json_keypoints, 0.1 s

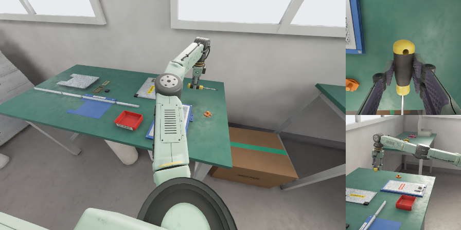R 925 29 101, 6 1 -100, 100 5 6, 32. Base. Head 13 47. Camera 233 18 532, 67 16 -73, 23 -97 0
{"arm": {"points": [917.7, 28.4, 220.4, 898.8, 27.8, 99.0, 950.9, 30.4, 102.2]}, "base": [0.0, 0.0, 0.000], "head": [0.231, 0.818]}

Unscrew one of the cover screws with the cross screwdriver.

{"arm": {"points": [908.1, 35.2, 230.5, 919.3, 37.9, 110.6, 938.5, 33.3, 114.0]}, "base": [-0.1, 0.0, 0.000]}
